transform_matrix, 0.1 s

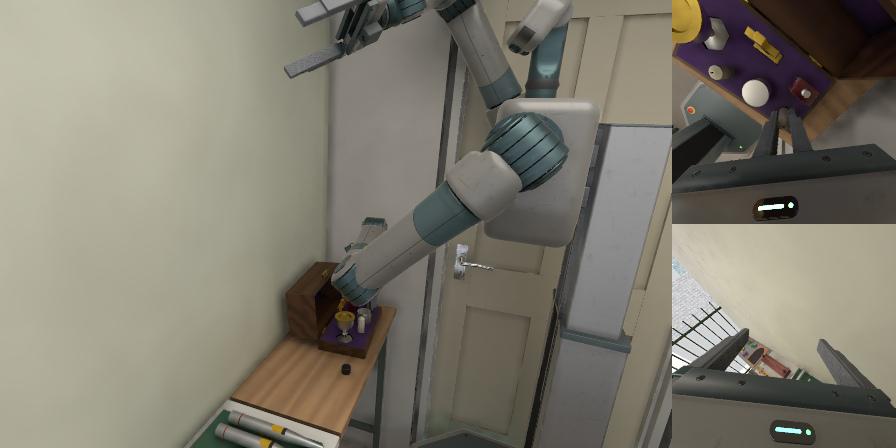R 451 352 776, 49 76 -42, 59 -65 -48, 128. L 453 -109 64, 0 0 -100, 81 -59 0, 19. Camera 83 956 661, 41 -87 -28, -90 -43 3
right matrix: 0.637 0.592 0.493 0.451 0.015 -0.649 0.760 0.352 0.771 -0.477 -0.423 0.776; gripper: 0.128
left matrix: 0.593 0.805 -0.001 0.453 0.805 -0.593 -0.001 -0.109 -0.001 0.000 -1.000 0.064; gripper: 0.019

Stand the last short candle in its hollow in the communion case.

right matrix: 0.637 0.592 0.493 0.451 0.016 -0.650 0.760 0.353 0.771 -0.477 -0.423 0.776
left matrix: 0.593 0.805 -0.001 0.453 0.805 -0.593 -0.001 -0.110 -0.001 0.000 -1.000 0.061; gripper: 0.000
